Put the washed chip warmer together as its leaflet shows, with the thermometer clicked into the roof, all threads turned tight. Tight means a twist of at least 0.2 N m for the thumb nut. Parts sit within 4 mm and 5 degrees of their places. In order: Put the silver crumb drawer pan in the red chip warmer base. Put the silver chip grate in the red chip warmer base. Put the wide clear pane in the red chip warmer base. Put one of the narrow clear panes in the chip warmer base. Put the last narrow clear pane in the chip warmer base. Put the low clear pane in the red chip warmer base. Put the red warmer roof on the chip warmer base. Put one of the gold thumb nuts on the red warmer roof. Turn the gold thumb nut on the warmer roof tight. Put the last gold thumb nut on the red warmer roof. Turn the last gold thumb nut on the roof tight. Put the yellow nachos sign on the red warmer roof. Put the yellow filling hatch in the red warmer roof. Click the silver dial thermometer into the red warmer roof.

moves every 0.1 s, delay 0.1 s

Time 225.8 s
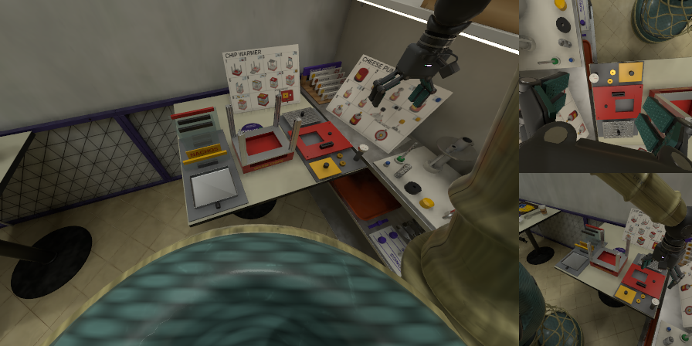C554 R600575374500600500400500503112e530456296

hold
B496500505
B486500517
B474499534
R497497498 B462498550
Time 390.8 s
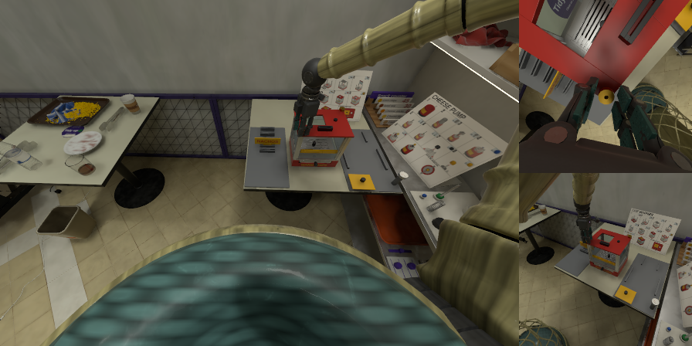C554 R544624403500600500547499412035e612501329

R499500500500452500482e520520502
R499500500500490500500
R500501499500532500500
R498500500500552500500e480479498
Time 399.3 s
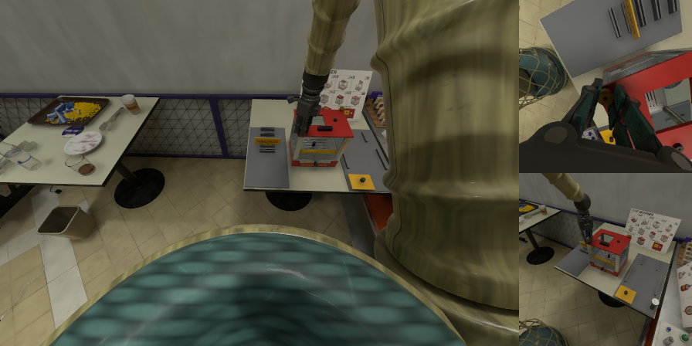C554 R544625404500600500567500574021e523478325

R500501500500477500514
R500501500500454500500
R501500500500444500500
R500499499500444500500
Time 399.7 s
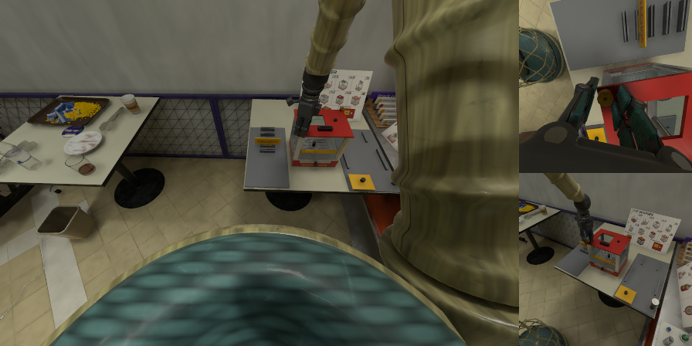C554 R544626403500600500529500596035e535476326

R499499499500445500500
R499499500500445500500e546498502
R500500500500445501500
R501500500500445501500
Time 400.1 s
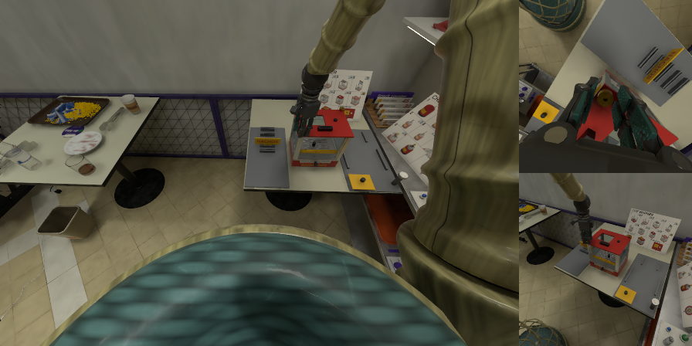C554 R544625403500600500449500586035e554476327

R500500500500445501500
R498499500500445500500
R499500500500445500500
R500500499500445501500e546513502
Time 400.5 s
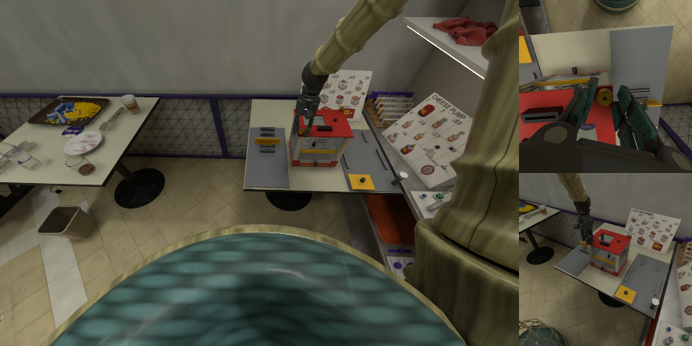C554 R544625403501600500401501511035e571479327

R500500500500445501500
R500499500500445501500
R499500500500445500500e542519503
R499500500501445500500
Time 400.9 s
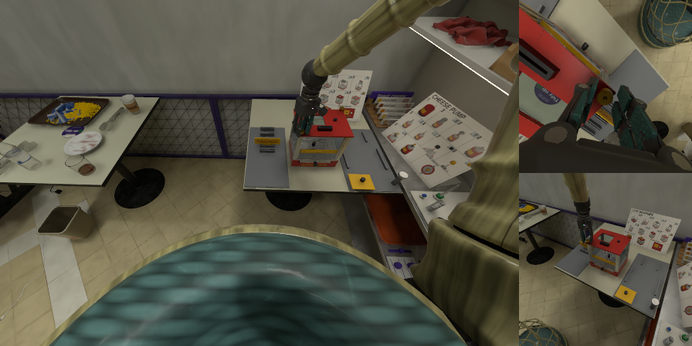C554 R544625403500600499419500442035e590486328

R500500500500445501500
R500500499500445501500
R500500500500446500500
R499500500500445500500e530524502
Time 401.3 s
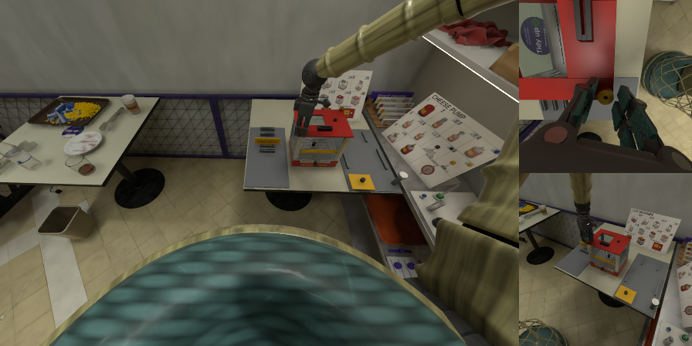C554 R544625403500600500487500401035e604495329

R499499500500445501500
R500500500500445501500
R500500500501445500500e522522502
R499500500501453500482
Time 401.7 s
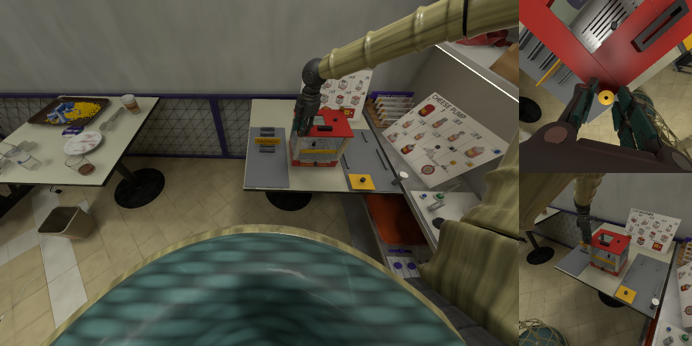C554 R544625404500600500572500430035e615505330

R499500499500491500500
R499500499500532500500e489488499
R498500500500552500494
R498500500500556500500
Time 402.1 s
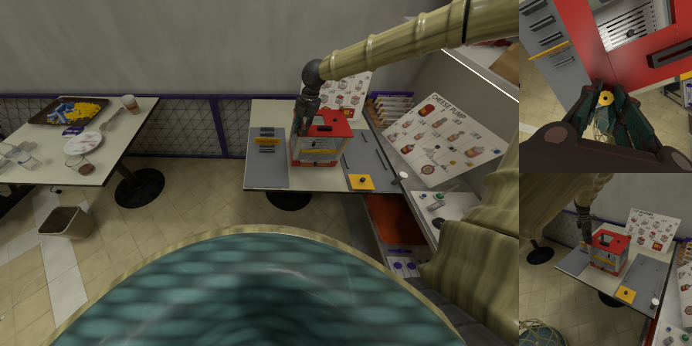C554 R544625404500600500561500421021e613502329

R499500500500556500500e475477498
R499500500499556500500
R499500500499557500500
R499500500499556499500e466477498
